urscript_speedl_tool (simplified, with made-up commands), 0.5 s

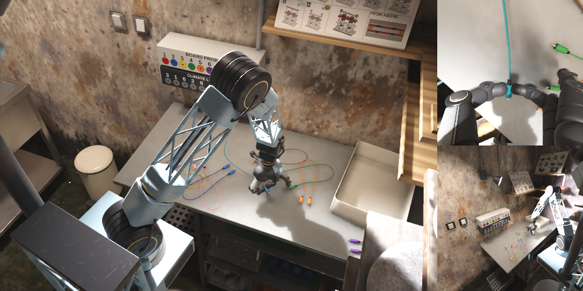R 176 1185 898, 2 100 2, 84 -2 54, 4, tips 0 -17 156, 30 102 174, 0 11 159, -30 99 174. Base. Camera 1239, -1 72 70, 100 2 0

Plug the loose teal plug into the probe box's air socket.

speedl(in_tool([0.088, -0.006, -0.188, 0.21, 0.05, -1.27]), a=5)
rq_move(255)
set_thumb([0.000, 0.000, 0.000])
set_index([0.000, -0.007, 0.002])
set_middle([0.000, 0.000, 0.000])
set_ring([0.000, -0.003, 0.001])
set_base([0.000, 0.000, 0.000])
